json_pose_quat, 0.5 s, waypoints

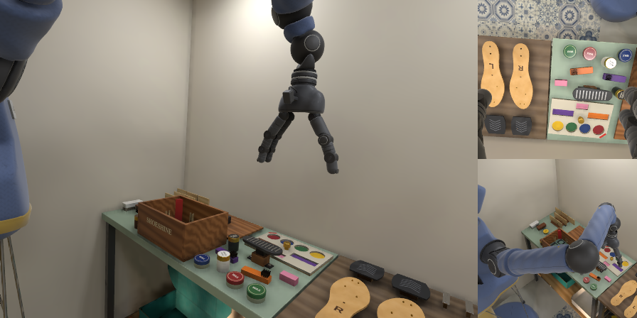R 609 -529 361, -1 0 -100, 0 100 0, 152, tips 0 -92 177, 15 90 178, -15 90 178. Base. Camera 50 -813 421, 77 63 -11, 64 -76 7
{"arm": {"position": [0.609, -0.529, 0.361], "rotation": [0.003, 0.000, -1.000, -0.002], "gripper": 0.152, "thumb": [0.000, -0.092, 0.177], "index": [0.015, 0.090, 0.178], "middle": [-0.015, 0.090, 0.178]}, "base": [0.000, 0.000, 0.000]}

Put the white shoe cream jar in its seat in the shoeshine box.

{"arm": {"position": [0.602, -0.526, 0.366], "rotation": [0.001, 0.000, -1.000, 0.000]}, "base": [0.028, -0.016, 0.075]}
